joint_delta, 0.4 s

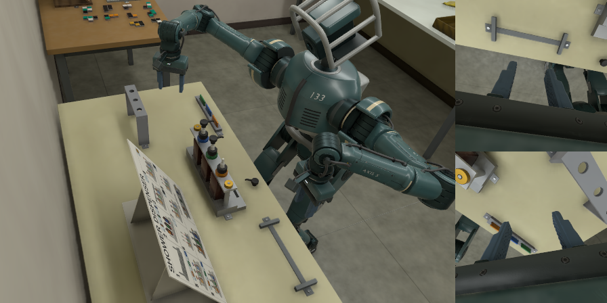R joints 128 69 -108 106 -72 104 -5, 401 -350 231, 0 -1 -100, 67 -74 0, 63. L joints 118 63 -96 109 109 -104 31, 401 291 230, 0 -1 -100, -30 -95 1, 44. Torso joints 293. Base. Camera 997 589 995, -50 -52 -69, -77 63 9

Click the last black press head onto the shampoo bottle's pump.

R500498500500500499501500 L499501500500499501498500 B411474384
